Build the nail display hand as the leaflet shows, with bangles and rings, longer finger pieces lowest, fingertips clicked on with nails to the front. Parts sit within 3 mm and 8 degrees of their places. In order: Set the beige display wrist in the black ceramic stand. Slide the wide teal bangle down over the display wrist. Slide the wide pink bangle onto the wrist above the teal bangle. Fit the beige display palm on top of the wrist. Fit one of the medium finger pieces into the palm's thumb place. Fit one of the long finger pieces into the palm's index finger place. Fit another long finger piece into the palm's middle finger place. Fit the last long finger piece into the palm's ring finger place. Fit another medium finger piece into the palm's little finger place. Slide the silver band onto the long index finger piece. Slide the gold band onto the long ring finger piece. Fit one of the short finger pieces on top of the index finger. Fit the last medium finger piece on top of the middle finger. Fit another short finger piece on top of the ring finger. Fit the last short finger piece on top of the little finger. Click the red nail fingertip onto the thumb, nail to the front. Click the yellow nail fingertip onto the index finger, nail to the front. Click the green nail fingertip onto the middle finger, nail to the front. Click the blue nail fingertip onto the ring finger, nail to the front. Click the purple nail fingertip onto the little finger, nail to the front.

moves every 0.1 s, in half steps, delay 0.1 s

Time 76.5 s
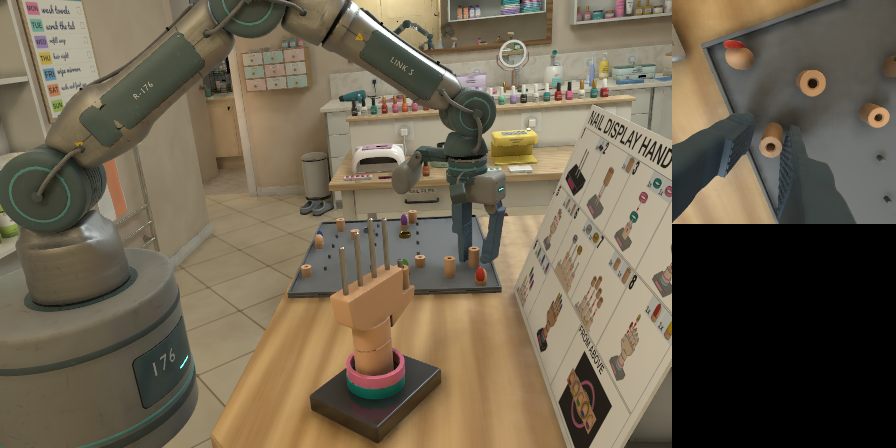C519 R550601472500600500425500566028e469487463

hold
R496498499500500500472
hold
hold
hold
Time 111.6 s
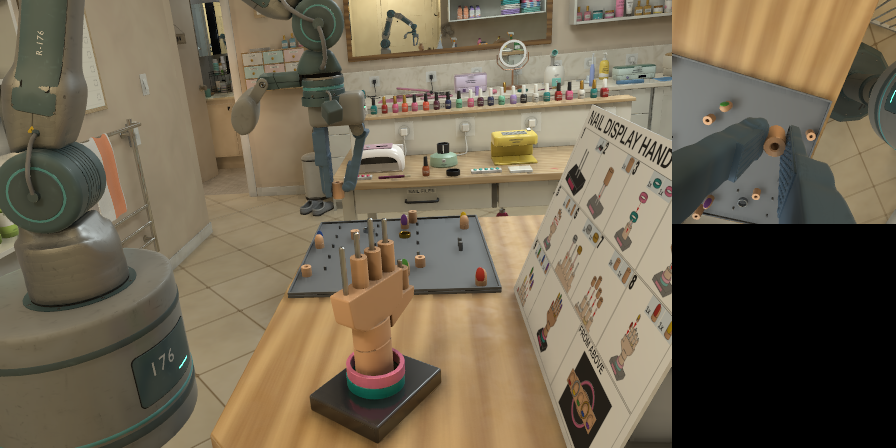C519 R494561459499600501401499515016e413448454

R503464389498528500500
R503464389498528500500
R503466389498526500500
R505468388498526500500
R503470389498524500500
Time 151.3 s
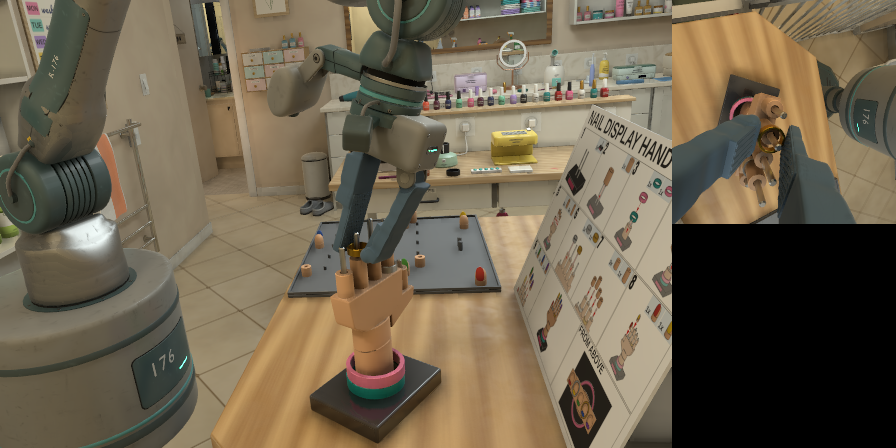C519 R499556386468594507428471563023e440464424

R506452515507506477500
R508468517508506473500
R506484511505504479500
R503494506
hold
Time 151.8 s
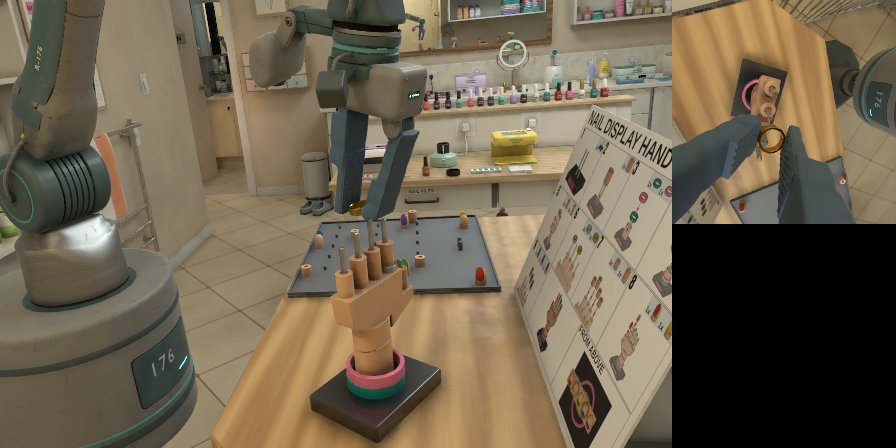C519 R500546389485598512426481565023e431458427

hold
R489510493493498509500
R482524484488496516500
R484538488490496514500
R493544495
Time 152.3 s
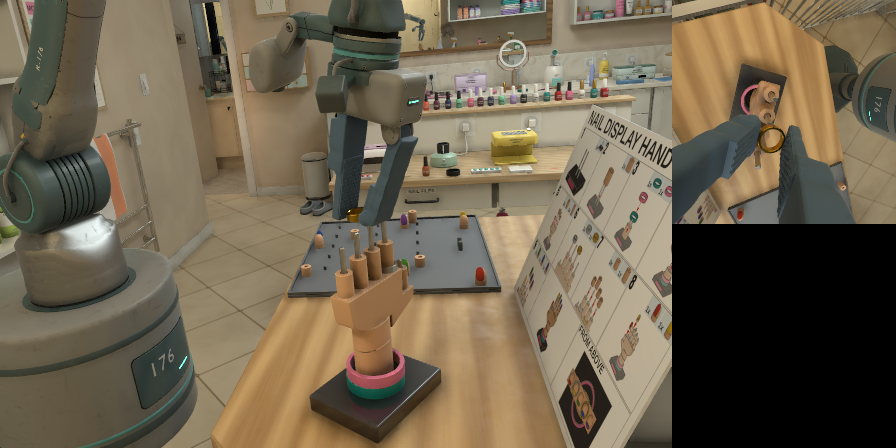C519 R499549388480598508427480565023e433459427

R496538501
R496526503
R496512503
hold
hold
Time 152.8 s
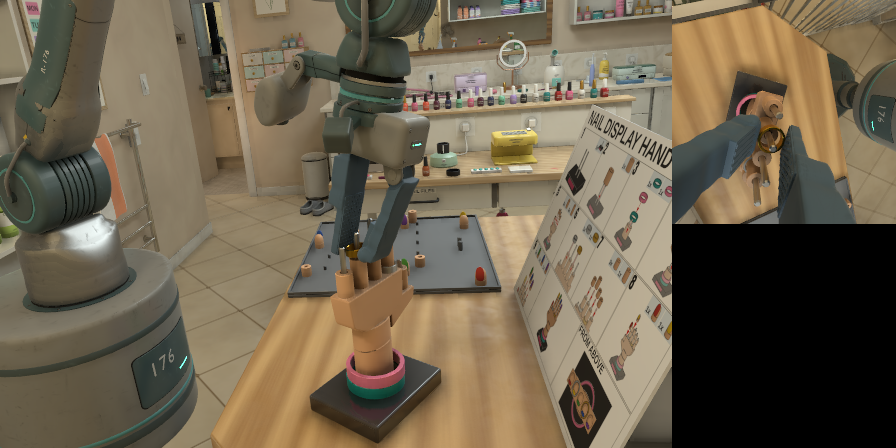C519 R498557387478597506427479565023e435460426

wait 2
R500498500
R500502500
R498504502
R496506503
R498506502
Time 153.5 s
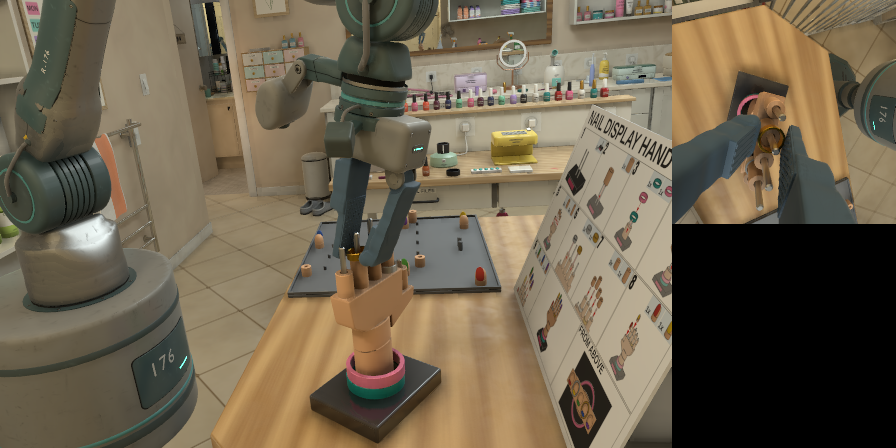C519 R499558387478597506427479565023e436461426

R498504502
R498502502
hold
hold
R498506502499500496500
R498516502501502490500
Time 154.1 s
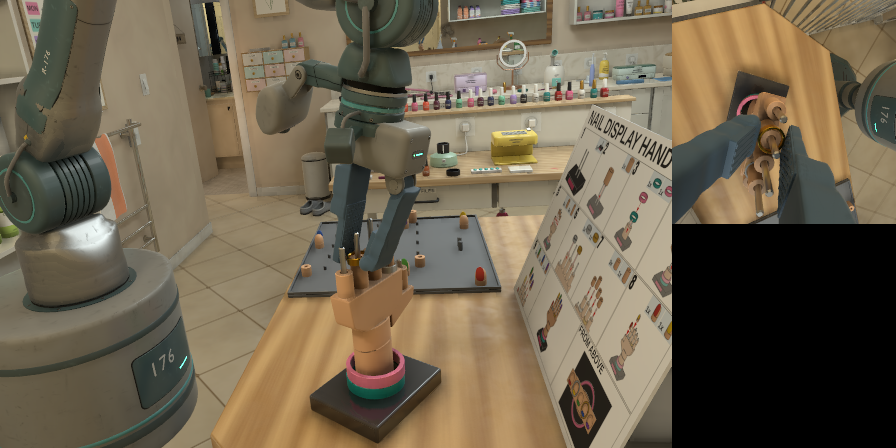C519 R499560387478597506427479565023e436461425

R498522502500502486500
R498522502500502486500
R500518502498502488500
R498514502499500492500
R498510502
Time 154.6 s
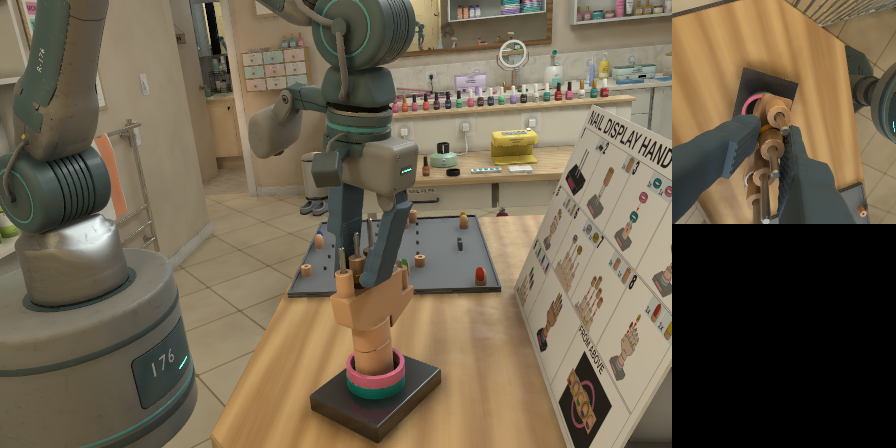C519 R499565387488599506426487566023e433459426

R498506502502500498510
R498504502502500500506
R498502502500500500500
hold
hold
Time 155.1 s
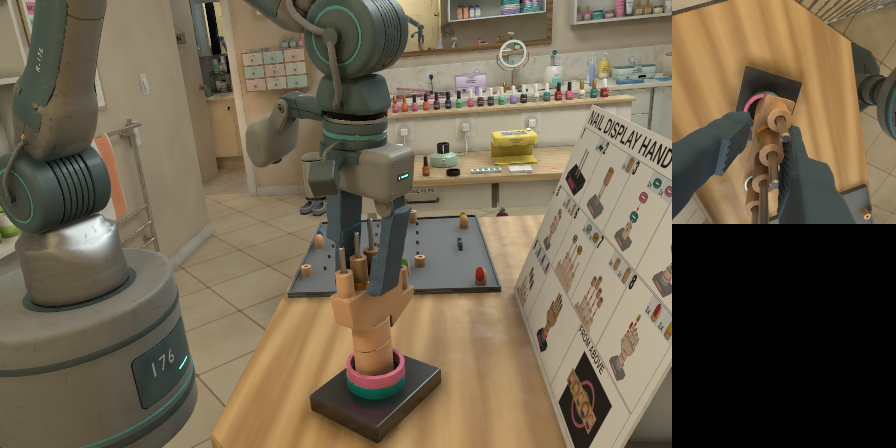C519 R499566387490599507425488565029e433459426

hold
R498494502495500493500
R496484503490500487500
R495458505490500489500
R497430505
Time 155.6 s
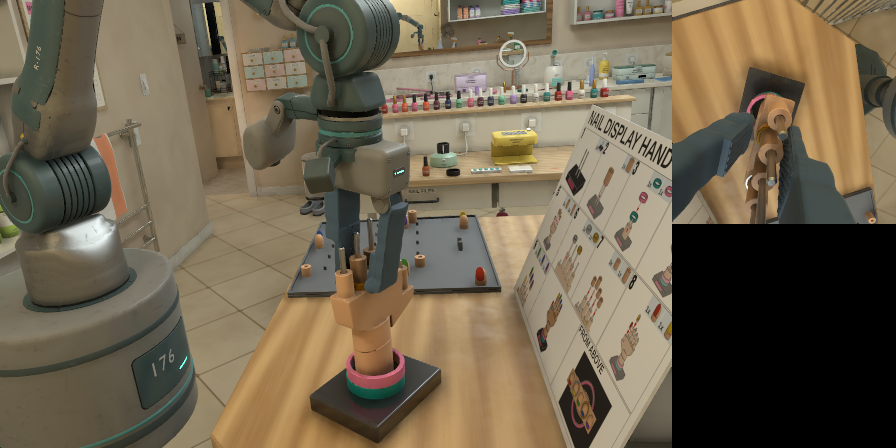C519 R499565387494600503425493566029e430457427

R500406502
R499398506
R492418531500506500500
R487450562500512500500
R482494587498518500500
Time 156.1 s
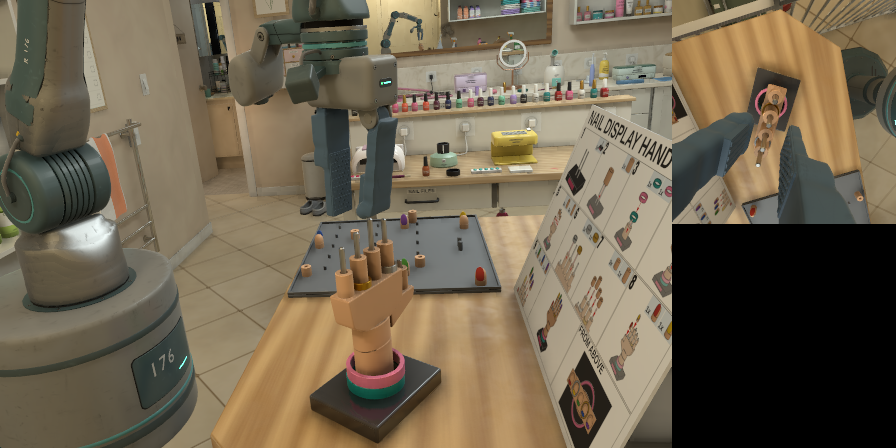C519 R498545389496600501426496567029e421452433

R479526598498520500500
R478548600500524500500
R477552598500526500500
R477552596500526498500
R479554596500528498500
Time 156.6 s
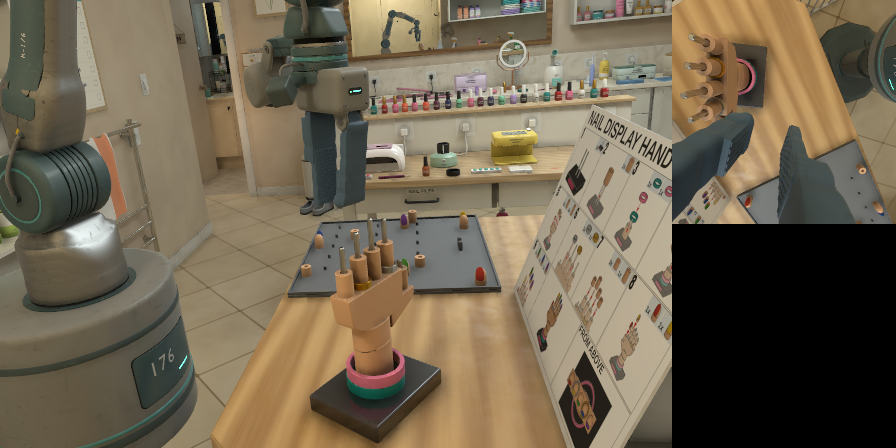C519 R493551412496600500440498580029e414448443

R479556596502528498500
R479556596502528498500
R479556594502530498500
R479556594502530498500
R479558594502528498500
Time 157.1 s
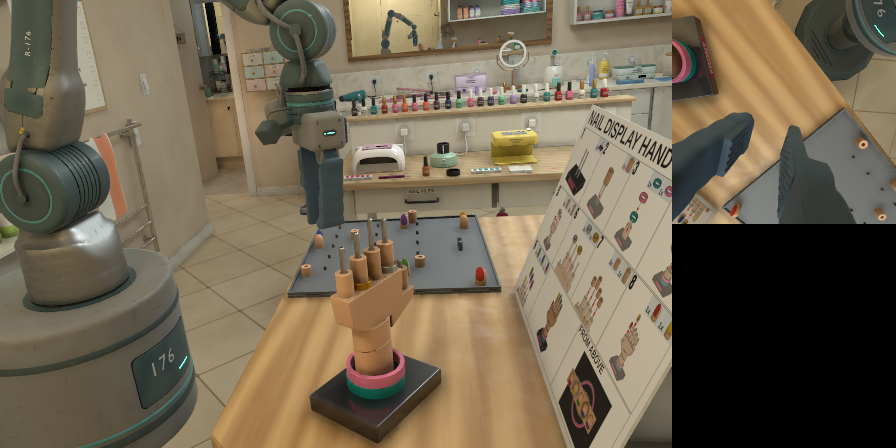C519 R488566437498600499462500592029e413447449

R477556596502528498500
R477556596502526498500
R479554594502524498500
R479554594502522500500
R481550594502522500500
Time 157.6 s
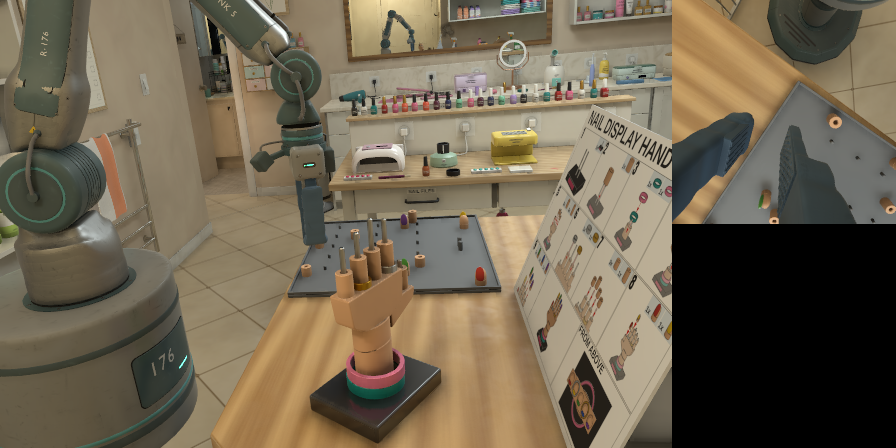C519 R483581461499600499485501599029e417449456

R481542581502516498500
R485530565502512498500
R491516536
hold
hold
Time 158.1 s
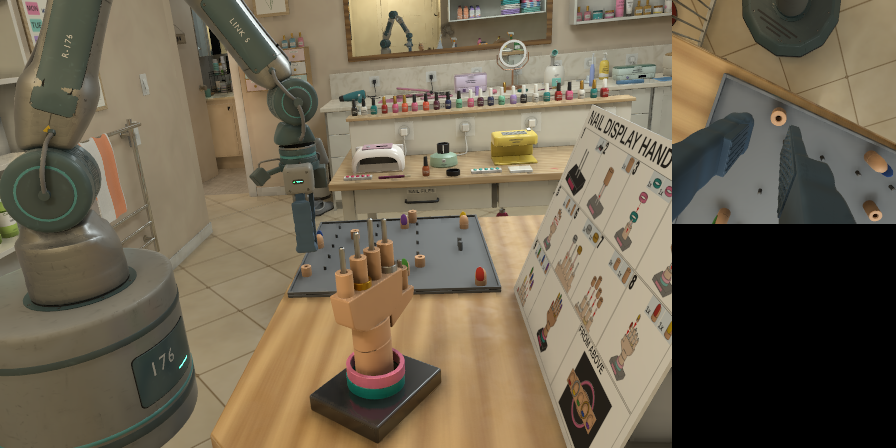C519 R480591479500600499499501600029e423452464

hold
hold
hold
hold
R497498496
hold
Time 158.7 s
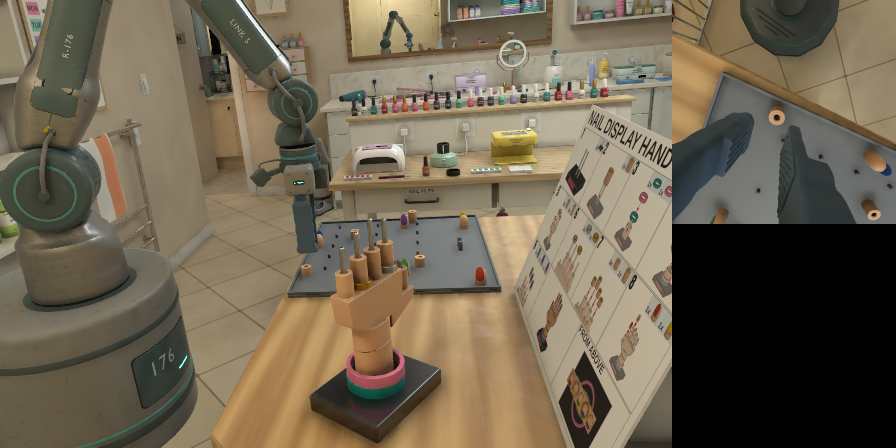C519 R480591479500600500498500600029e423452463

hold
hold
R496520501
R496540503
R498552502
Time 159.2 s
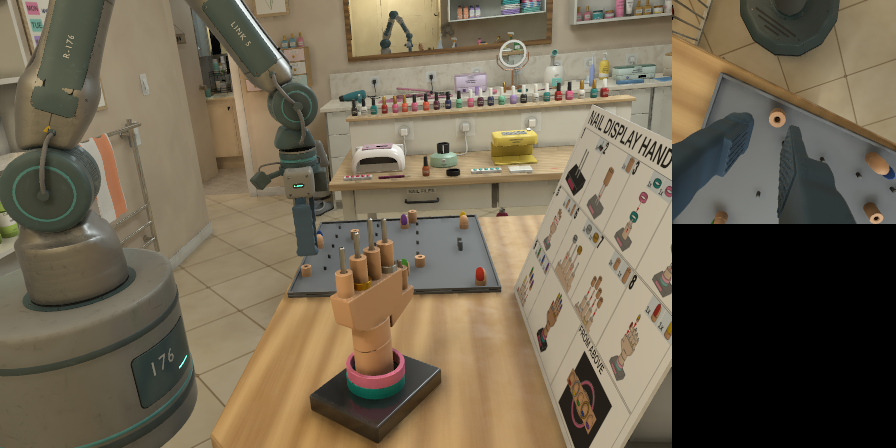C519 R479594479500600500498500600029e424452464

R500544500
R497530496
R497512494
R497502496
hold
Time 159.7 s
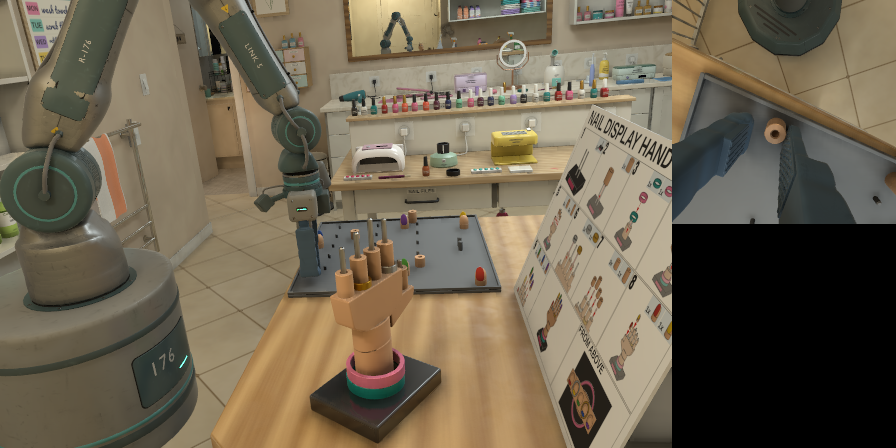C519 R480602479500600500498500600029e433456466

hold
R498498498500500500471
hold
hold
hold
hold
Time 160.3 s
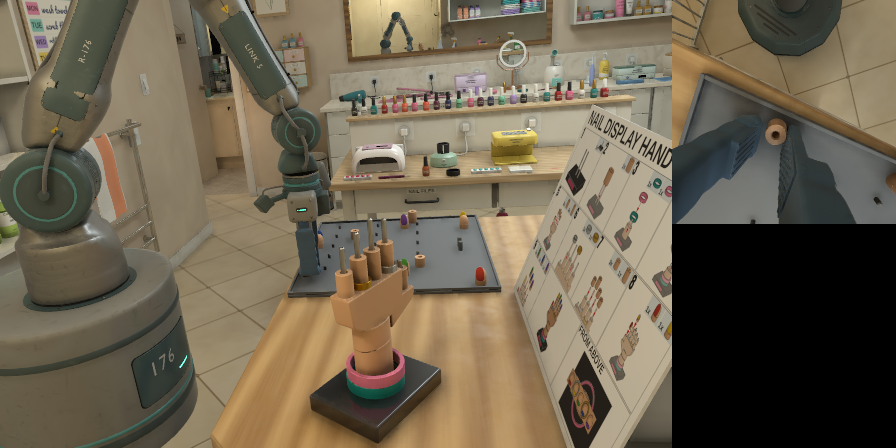C519 R480602479500600500498500600017e433456466

hold
hold
hold
R501468492500498500500
R504438483502494500500
R513418460502486500500
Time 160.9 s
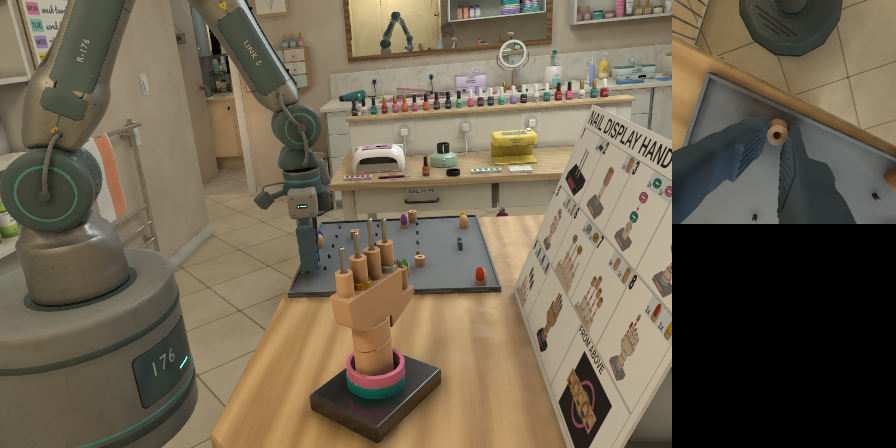C519 R480599478500600500497500600017e432455465

R520420439500482500500
R528422423500478500500
R531426417498474500500
R532430413498472500500
R532434411498472500500
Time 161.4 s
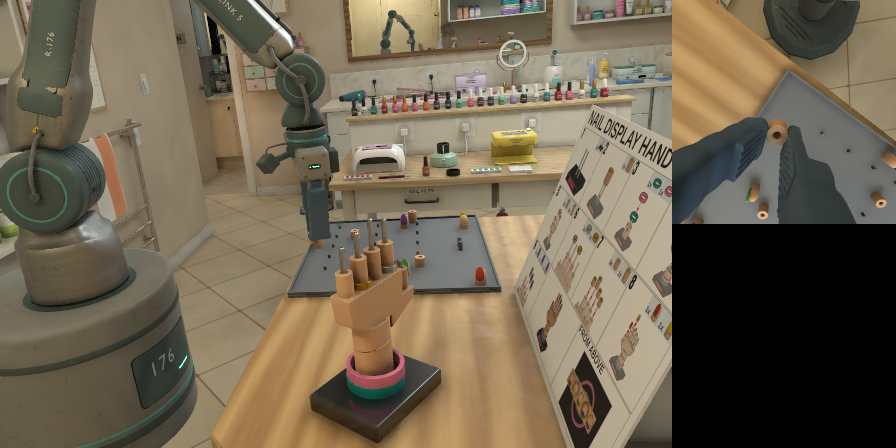C519 R486579461500600501479499598017e419449456

R532436409498470500500
R532438409498470500500
R533440406498468500500
R535442406498468500500
R535444404498470502500
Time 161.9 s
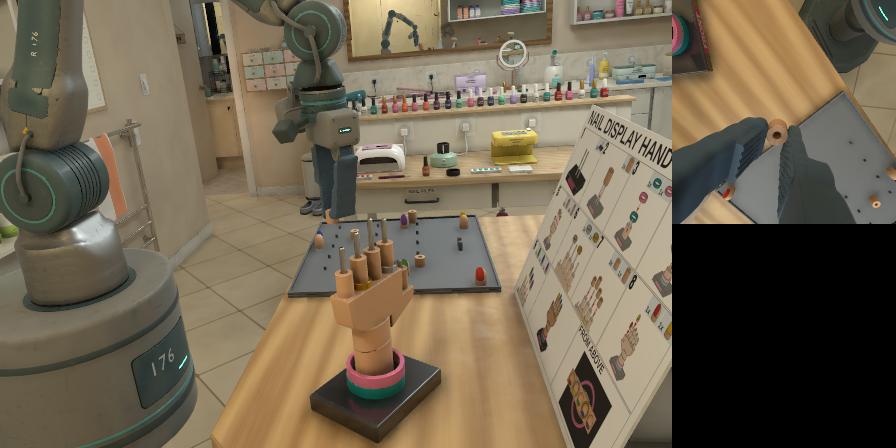C519 R495563438500600502453499588017e415448449

R535446404498470502500
R533448404498472500500
R533448404498474500500
R535452404498476500500
R535458404500478500500
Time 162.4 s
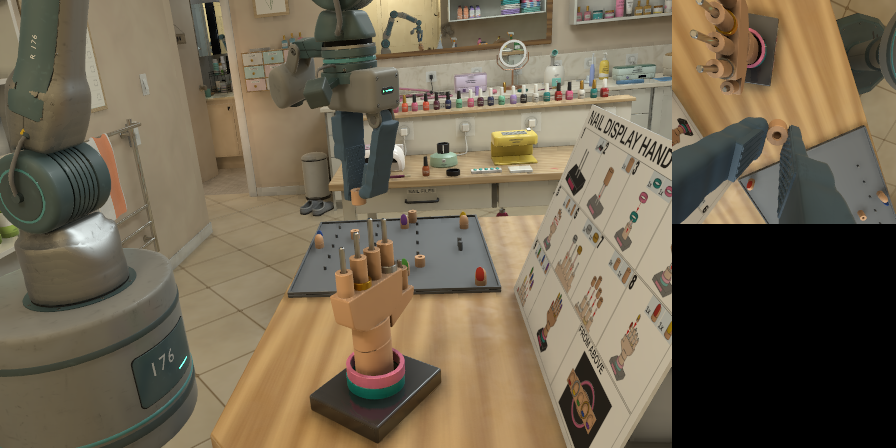C519 R504550414499600502433498574017e420450442

R529474419500482500500
R522488438498488498500
R510496468
R503498490498498498500
hold
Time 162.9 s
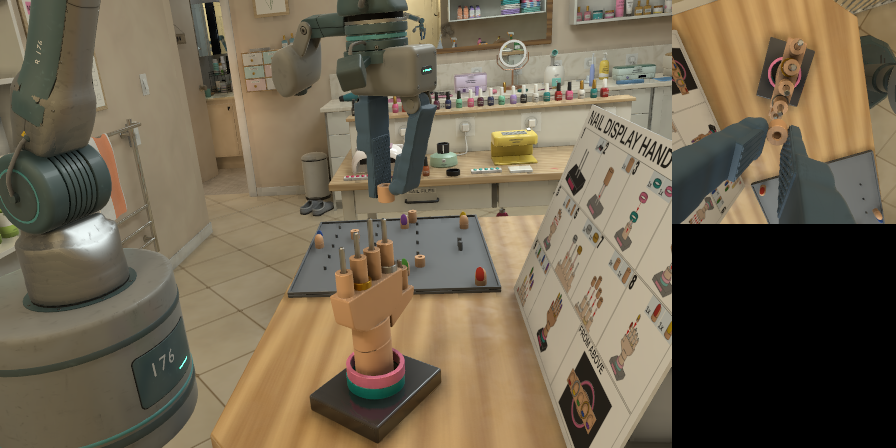C519 R510545398499600501425498566017e427454435

hold
R498498502
hold
R499496504
hold
R499498504
hold
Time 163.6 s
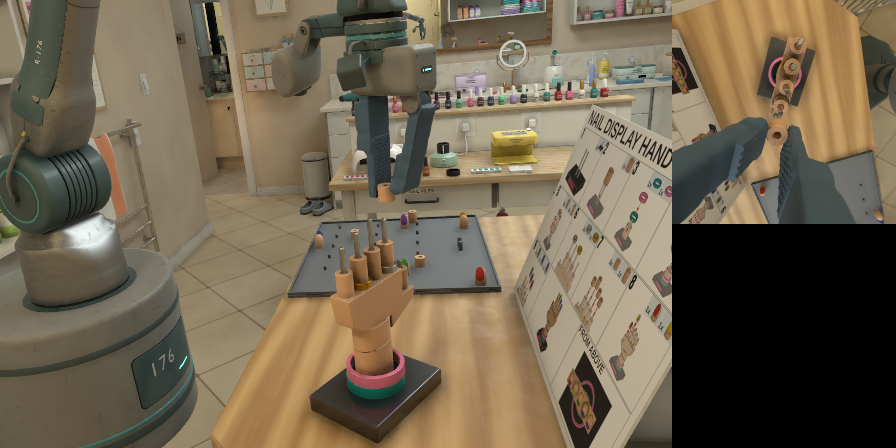C519 R510545399499600501425498566017e427454435

hold
hold
R491504495
R486512490
R488520490
R495522497
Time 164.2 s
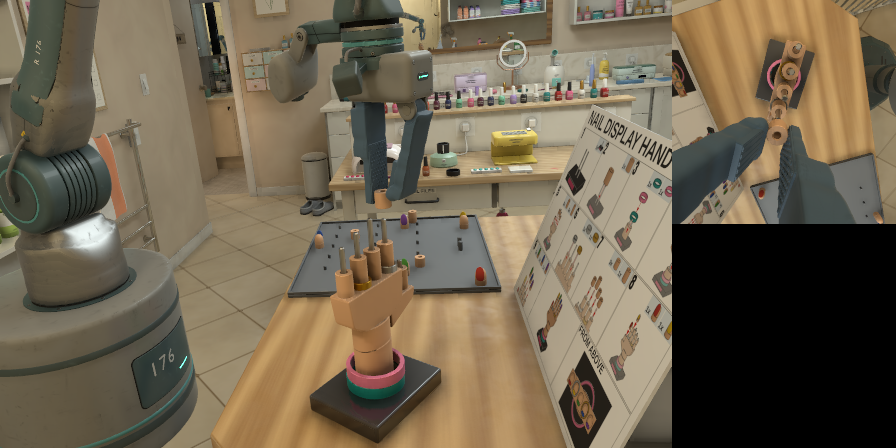C519 R509547397499600501425498566017e427454434

R498518500
R498512502
R496506503
hold
hold
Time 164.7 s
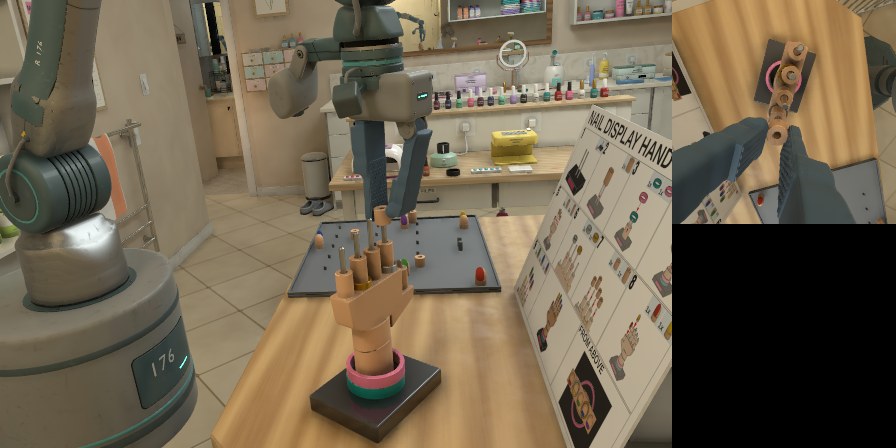C519 R509552397499600501425498566017e428455434

hold
R498508500
R498518500
R498524502
R498520502
R498512502
